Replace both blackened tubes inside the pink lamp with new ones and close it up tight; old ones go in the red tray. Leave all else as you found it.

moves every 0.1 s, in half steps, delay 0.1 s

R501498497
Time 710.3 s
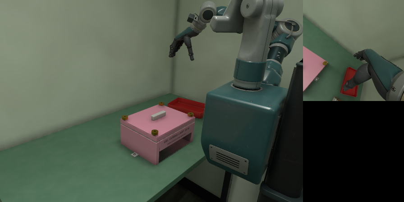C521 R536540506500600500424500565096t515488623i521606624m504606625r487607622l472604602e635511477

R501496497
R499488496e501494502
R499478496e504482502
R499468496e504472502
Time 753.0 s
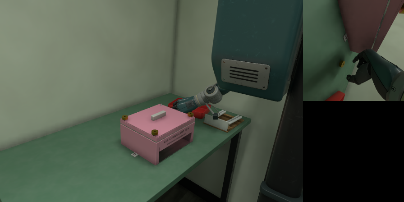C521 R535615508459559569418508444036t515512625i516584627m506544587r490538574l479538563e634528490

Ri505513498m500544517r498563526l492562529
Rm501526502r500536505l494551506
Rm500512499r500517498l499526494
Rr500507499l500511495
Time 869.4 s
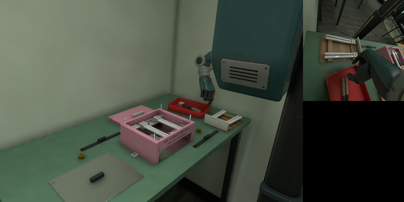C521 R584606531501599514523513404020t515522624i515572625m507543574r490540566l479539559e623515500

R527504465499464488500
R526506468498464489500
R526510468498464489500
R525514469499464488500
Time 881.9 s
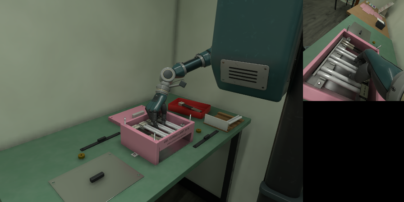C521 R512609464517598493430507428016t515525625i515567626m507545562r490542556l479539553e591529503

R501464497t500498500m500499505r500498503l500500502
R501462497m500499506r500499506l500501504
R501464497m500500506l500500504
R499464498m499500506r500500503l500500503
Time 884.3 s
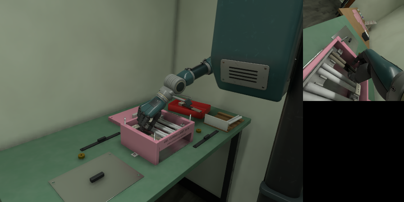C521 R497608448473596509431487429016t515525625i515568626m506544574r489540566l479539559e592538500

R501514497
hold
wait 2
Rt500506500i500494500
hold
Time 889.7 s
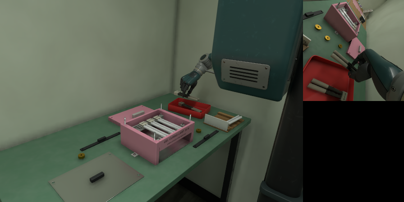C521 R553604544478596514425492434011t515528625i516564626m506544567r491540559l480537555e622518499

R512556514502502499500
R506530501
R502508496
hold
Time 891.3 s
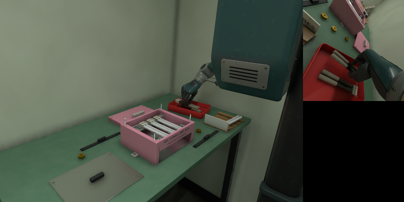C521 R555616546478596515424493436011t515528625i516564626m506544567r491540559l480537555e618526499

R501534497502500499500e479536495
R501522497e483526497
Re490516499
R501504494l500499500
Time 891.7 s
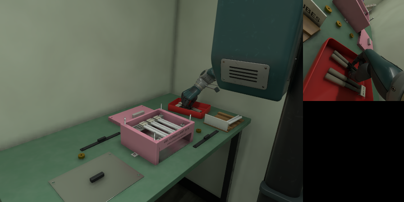C521 R556624546478596516423493436010t514529624i516565626m506544567r491540559l480537555e615533498

Rt501506499
Rt502506499
Rt502505499i501492498
R501502497t500502500i500497500
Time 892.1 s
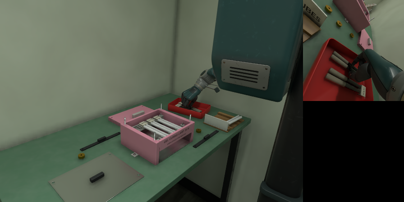C521 R556624545478596516423493436011t514529624i516565626m506544567r491540559l480537555e615533498

Rt500499500i500501500
R501500497i500501500
Rt500497500i500501499
R501498497t500496500i500501499
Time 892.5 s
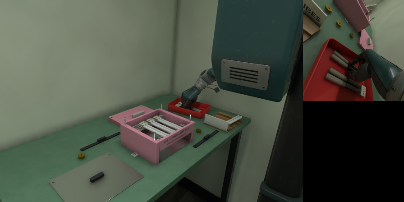C521 R556624546478596516423493436012t513529624i515568626m506544567r491540559l480537555e615533498

R499496496t500493500i500505499m500500501r500500501l500501501
R499486496t501492500m500499503r500500503
R501476497t502493500i500503500m500500506r500500504l500502503
R501468497t502499500r499500504
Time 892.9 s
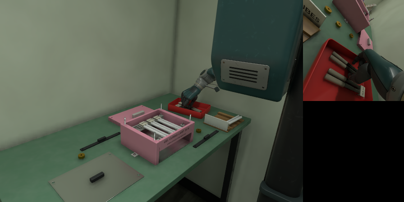C521 R556622546478596516423493436022t514520624i515572625m506543570r491540562l479538557e617531498

R499466496m500500504r499501503l500501502
R501468497t500502500m500500502r500500502
R501470497500498500500r500500502l500500501
R506470491499486496500
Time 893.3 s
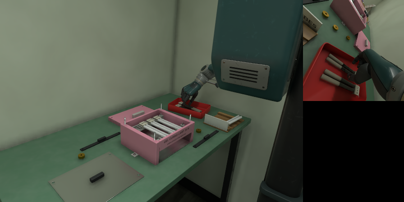C521 R556615546478596516424493436021t515522624i515572625m507543574r490540565l479539559e620527498

R514468486499474491500
R524472479498466489500
R534478472498464489500
R541482468498464489500
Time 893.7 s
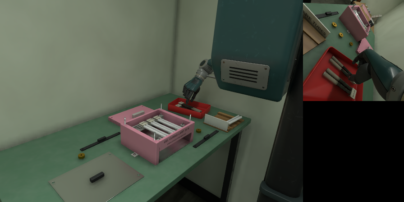C521 R561610542482598510440498420021t515522624i515572625m507543574r490540566l479538559e621524499

R544484465498464489500
R545486463498462489500
R546490462499462488500e507484503
R547492459498464487500
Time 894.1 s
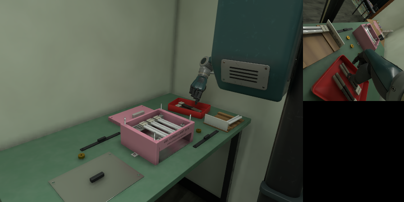C521 R570607535487599506461500408021t515522624i515572625m507543574r490540566l479538559e623522498

R547492459497464488500
R548494460498464489500
R548496460499464488500
R550496459499464488500
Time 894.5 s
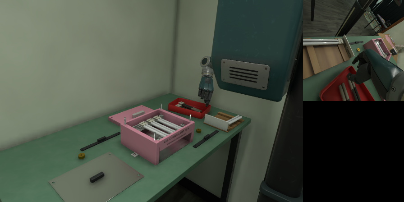C521 R582606526496600502491502400021t515522624i515572625m507543574r490540566l479538559e628517497

R549498458498464489500
R547500459497464488500
R547502459498464487500
R545504460499464488500
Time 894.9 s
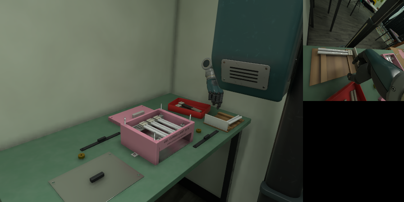C521 R591606518503600501515500401021t515522624i515572625m507543574r490540566l479538559e631515496

R545504460498464489500
R545506463498464489500
R543510464498464489500
R538512467499464488500
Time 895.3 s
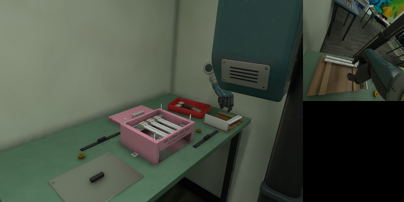C521 R601608510511599501542497409021t515522624i515572625m507543574r490540566l479538559e634513494

R533516470499464488500
R525520476498468489500
R513520484497474492500
R506512491499486496500
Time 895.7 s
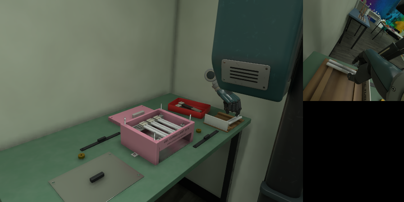C521 R608612505518598504563492422021t515522624i515572625m507543574r490540566l479538559e635514493

hold
hold
hold
R501518497
R501536497502502499500
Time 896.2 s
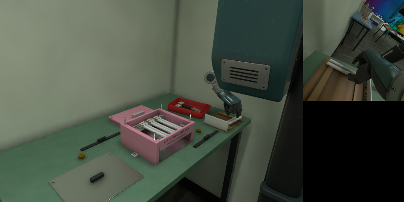C521 R609613505519598504565491425021t515522624i515572625m507543574r490540566l479538559e634516494

R501538497
R499530498
R501516497
R501504497
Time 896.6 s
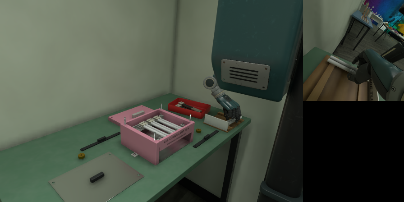C521 R609620505519598505565491424021t515522624i515572625m507543574r490540566l479538559e631519495

hold
hold
Rt500504500i500496500
hold
Rt500504500i500495500
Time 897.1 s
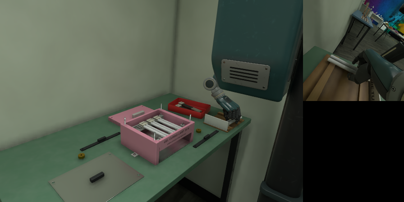C521 R609621505519598505565491424018t515524624i515570625m507543574r490540566l479538559e631520495

Rt500504500i500495500
Ri500495500
Rt500504500i500495500
Rt500502499i500497499l500501500
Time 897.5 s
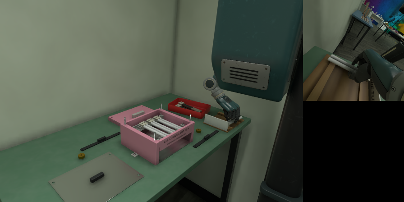C521 R609621505519598505565491424013t515527624i515566626m507543574r490540566l479538559e631520495

Rt501507498i501493498m500500498r500500498l500501498
Rt501509498i501491497m500500497r500500497l501500497
Rm500500497l501501497
Rm500500497r500500497l501501497
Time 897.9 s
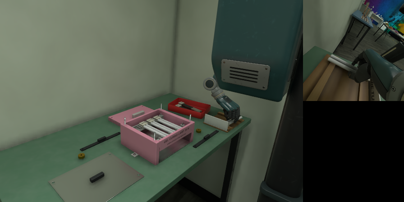C521 R609621505519598505565491424011t515528624i515564625m507544571r490540563l479539557e631520495

Rt500509498m500500497r500500497
Rm500500497l500500498
Rm500500497r500500497l500500498
hold
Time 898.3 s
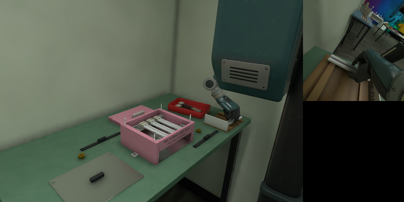C521 R609621505519598505565491424011t515528624i515564625m507544568r490540560l479540554e631520495

Rt501509498m500500498l501499500
Rl501499500
hold
hold
Rl501499501
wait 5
R501488497
R501474497
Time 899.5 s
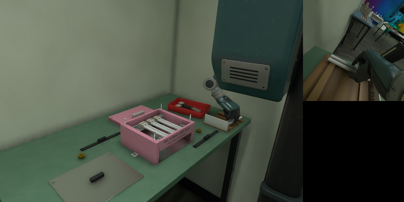C521 R609621505519598505565491424011t515528624i515564625m507544566r490540559l480538554e631519495

R499458498
R499446498
R494448494500506500500
R486456490500514500500
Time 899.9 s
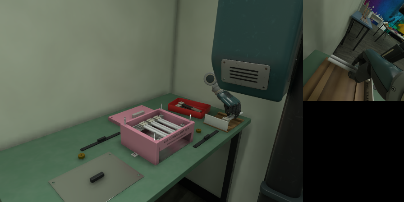C521 R609611505519598505564491424011t515528624i515564625m507544566r490540559l480538554e635514493

R462458480500524500500
R440456468497532499500
R422456459498534501500e483496511
R414460454500534500500e479504512
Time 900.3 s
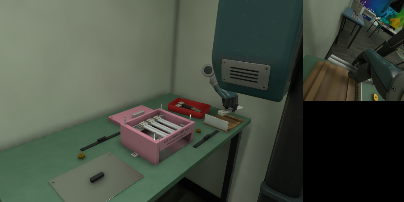C521 R601603501519598501552491415011t515528624i515564625m507544566r490540559l480538554e635513494

R410464452500532500500e473512513
R412470451497532499500
R410472452498532501500
R409476450498532501500
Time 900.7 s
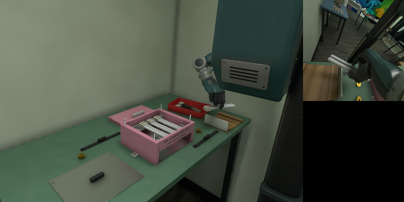C521 R579595490519598495526490404011t515528624i515564625m507544566r490540559l480538554e628516497

R406478450498530501500
R407480452500530500500
R407480452500530500500
R409482450498530501500e457516512
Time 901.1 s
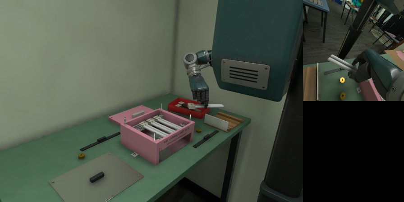C521 R559590480518598491504490401011t515528624i515564625m507544566r490540559l480538554e619520500

R408484449499530503500e455514511
R406488450501530502500e453516510
R406490450498532501500e452518508
R406494450498532501500
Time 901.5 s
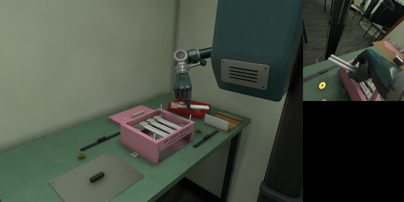C521 R538587469514598487481489402011t515528624i515564625m507544566r490540559l480538554e608524502

R409498450500532500500
R407500452501532502500
R406504450499534503500
R409512450499534503500e445520496
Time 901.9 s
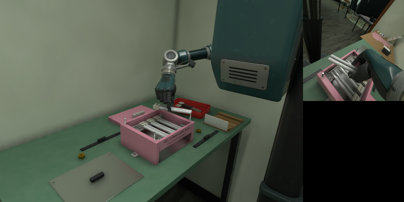C521 R517587459511598483459489410011t515528624i515564625m507544566r490540559l480538554e596529503

R413524453501536502500
R422534459501536502500
R445542469499530503500
R471548481501524502500
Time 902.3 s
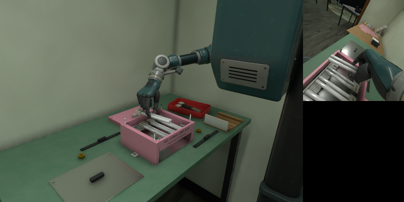C521 R500591450506598480439488422011t515528624i515564625m507544566r490540559l480538554e587533501

R490550492501514502500
R498542497
R502526499
hold
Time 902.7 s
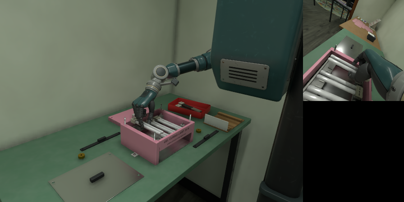C521 R496602448503598479431487429011t515528624i515564625m507544566r490540559l480538554e585539499

R501500497
hold
hold
R501500497
R502502496503502501500
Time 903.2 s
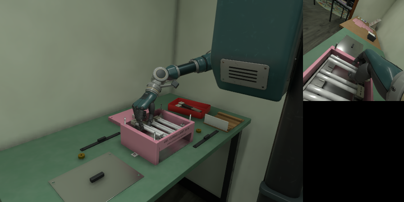C521 R496602448503598479431487429011t515528624i515564625m507544566r490540559l480538554e585539499

R504504495
R504504495503500501500
R502510496
R501514497
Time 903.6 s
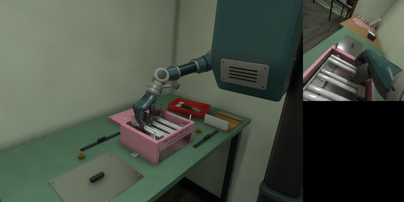C521 R497604448502598481430488429011t515528624i515564625m507544566r490540559l480538554e585539499

R501514497e497502499
R501514497e497502499
R499514496e499504498
R499514496
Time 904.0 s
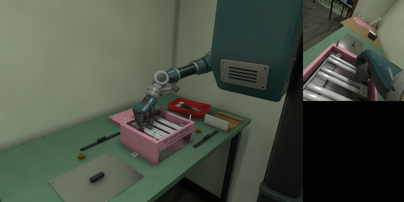C521 R497607448502598481430488429011t515528624i515564625m507544566r490540559l480538554e585540499

hold
hold
hold
R501506497t501504499i501496499
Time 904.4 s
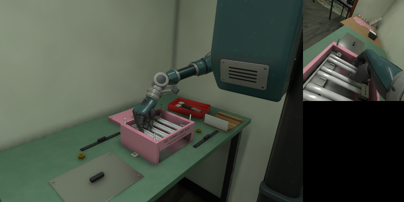C521 R497608448502598481430488429011t515528624i515564625m507544566r490540559l480538554e585540498

R501512497t501500500i500499500
Rt500499500i500501500
R501500497t500498500i500502500
R502498499t500498500i500502500
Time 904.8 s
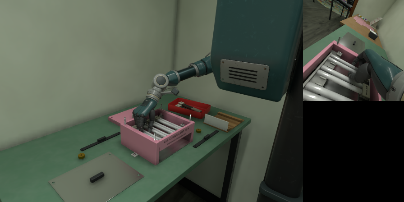C521 R497610448502598481430488429014t515526624i515566625m507544566r490540559l480538554e584541498

R501494497
R501480497i500501500
R501466497i500501500m500500503r500500502l500500502
R501462497i500501500m500500506r500499503
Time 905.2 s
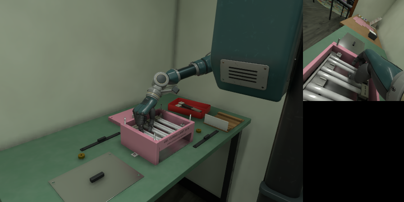C521 R497606448502598481430488429016t515525624i515568625m507544566r490540559l479538554e585540499

R501462497i500501500m500500506r500501504l500501504
R501462497m500500502r500501504l500500503
R501464497m499500502r500501503l500500503
R499478498m499500502
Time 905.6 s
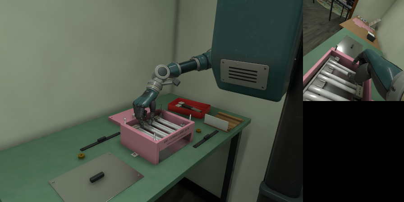C521 R497599448502598481430488429016t515525624i515569625m507543571r490541564l479539558e586537500

R499492496r500500502
Rm500500502
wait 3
R501502497
hold
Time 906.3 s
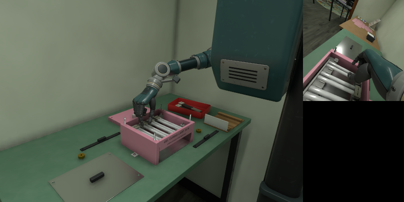C521 R497597448502598481430488429016t515525624i515569625m506543574r490541566l479538559e586536500

hold
hold
R483482500503500501500t500494500i500506500
R462466504506500501500t500488500i500511500
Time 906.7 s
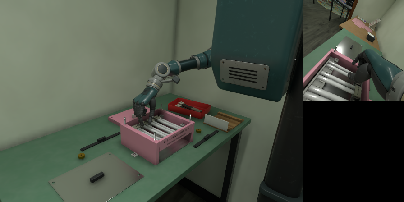C521 R496596448502598482430488429018t515523624i515570625m506543574r490541566l479538559e585536500

R435464510508500502500i500511500e445482501
R416470515511500502500e427482496
R404480519511500502500e417486488
R401492518510502501500
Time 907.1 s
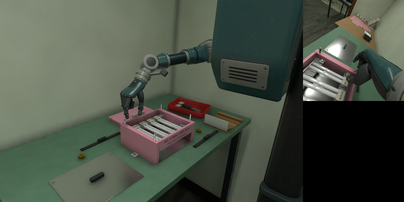C521 R479590452501599488431492428034t515513624i515581625m506543574r490541566l479538559e570532499

R403508517510502501500
R406522518511500502500
R415540516509500503500
R424556513509500503500
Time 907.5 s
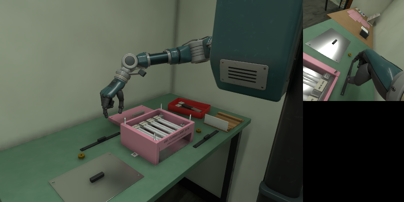C521 R458594457501600495430497428034t515513624i515581625m506543574r490541566l479538559e552534491

R442576510509500503500
R458584506508500502500e453530448
R479578502
R493560500504500502500
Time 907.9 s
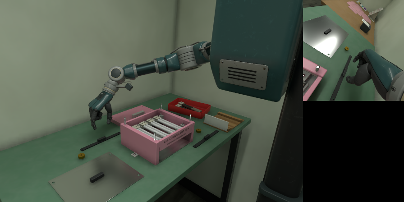C521 R448611459501600499430500428034t515513624i515581625m506543574r490541566l479538559e541540481

R502534499
hold
R501500497
hold
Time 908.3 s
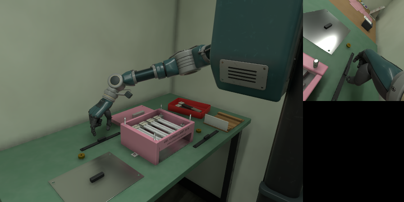C521 R448615459500600500430500428034t515513624i515581625m506543574r490541566l479538559e541543479

hold
R501518497
R503536498502498499500
R502542496
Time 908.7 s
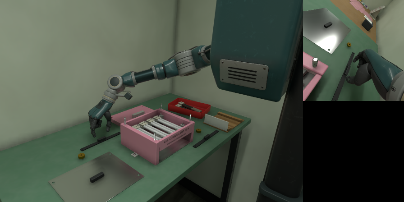C521 R448619459500600500431500428034t515513624i515581625m506543574r490541566l479538559e540545476

R501532497
R501518497
hold
hold
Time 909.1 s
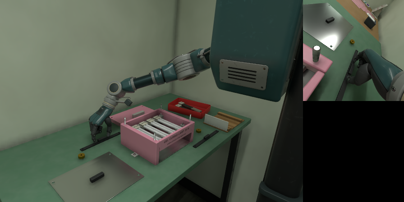C521 R448624459500600500431500428034t515513624i515581625m506543574r490541566l479538559e538547474

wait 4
R502496499
hold
R501498497
hold
Rt500504500i500497500
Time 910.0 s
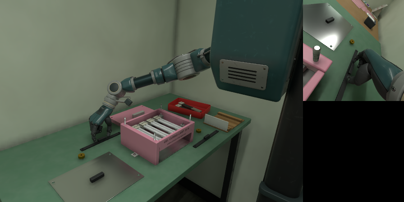C521 R448624459500600500431500428034t515513624i515581625m506543574r490541566l479538559e538547474

Rt500506500i500495500
hold
Rt500504500i500495500
Rt500504500i500495500
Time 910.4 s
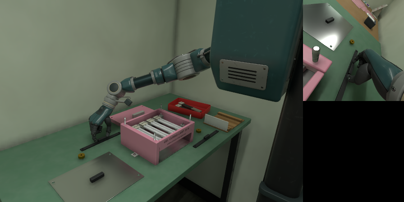C521 R448624459500600500431500428027t515518624i515577625m506543574r490541566l479538559e538547474

Ri500495500
Rt500504500i500495500
Rt500501500i500498500
Rt500508499i500492499m500500498r500500498l500501499
Rt501514497i501487497m500500497r500500497l501500497
Rt501516496i502485496m500500497
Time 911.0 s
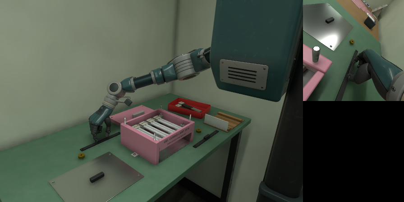C521 R448624459500600500431500428022t515520625i515572626m506543574r490541566l479539559e538547474

Rt501517496i502483496m500500497r499500497l501500497
Rm500500497r499500497
Rm500500497l500500497
Rm500500497r500500497l500500498
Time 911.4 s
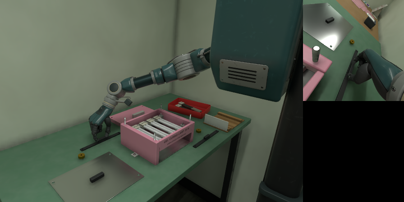C521 R448624459500600500431500428020t515522624i515571625m506543569r490540561l479539555e538547474

Rl501499500
Rm500500498
hold
Rl501499501
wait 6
R501490497
